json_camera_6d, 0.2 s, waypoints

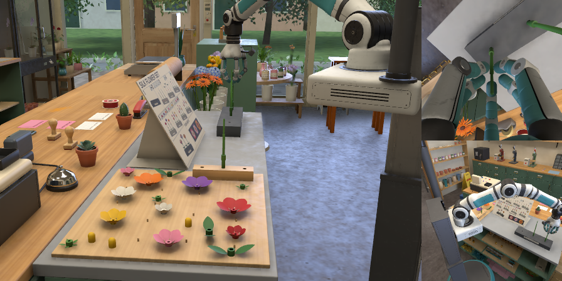R 94 -261 1960, 0 96 27, -100 -2 8, 22, tips 0 -19 147, 18 -6 147, 11 15 147, -11 15 147, -18 -6 147. Base. Camera 484, 1 -96 -29
{"arm": {"position": [0.094, -0.261, 1.960], "rotation": [-0.087, 0.267, -0.960, -0.996, -0.023, 0.084], "gripper": 0.022, "thumb": [0.000, -0.019, 0.147], "index": [0.018, -0.006, 0.147], "middle": [0.011, 0.015, 0.147], "ring": [-0.011, 0.015, 0.147], "little": [-0.018, -0.006, 0.147]}, "base": [0.000, 0.000, 0.000]}

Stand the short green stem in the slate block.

{"arm": {"position": [0.095, -0.307, 1.946], "rotation": [-0.087, 0.264, -0.961, -0.996, -0.021, 0.085], "gripper": 0.022, "thumb": [0.000, -0.019, 0.147], "index": [0.017, -0.006, 0.147], "middle": [0.011, 0.015, 0.147], "ring": [-0.011, 0.016, 0.147], "little": [-0.018, -0.006, 0.147]}, "base": [0.000, 0.001, 0.000]}
